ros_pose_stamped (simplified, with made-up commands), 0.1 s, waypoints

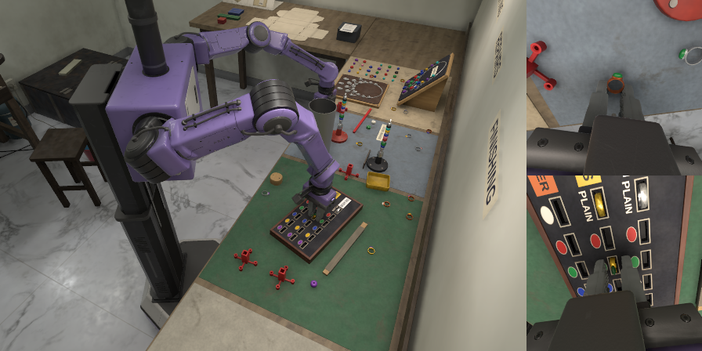R 490 -133 39, 0 0 -100, 69 -72 0, 20. L 609 435 23, 0 0 -100, -77 -64 0, 20. Base. Camera 294 -843 930, 3 71 -70, 100 -5 -1
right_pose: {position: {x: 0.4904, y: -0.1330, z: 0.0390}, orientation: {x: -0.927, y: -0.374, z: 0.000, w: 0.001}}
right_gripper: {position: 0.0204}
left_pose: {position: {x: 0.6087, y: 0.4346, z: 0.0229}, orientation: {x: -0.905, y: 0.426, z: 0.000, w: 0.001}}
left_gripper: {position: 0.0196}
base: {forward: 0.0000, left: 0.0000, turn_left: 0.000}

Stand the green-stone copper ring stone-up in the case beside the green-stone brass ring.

right_pose: {position: {x: 0.4899, y: -0.1295, z: 0.0751}, orientation: {x: -0.929, y: -0.369, z: 0.000, w: 0.002}}
left_pose: {position: {x: 0.6083, y: 0.4339, z: 0.1086}, orientation: {x: -0.905, y: 0.426, z: 0.000, w: 0.001}}
left_gripper: {position: 0.0000}
base: {forward: -0.0003, left: 0.0000, turn_left: 0.000}
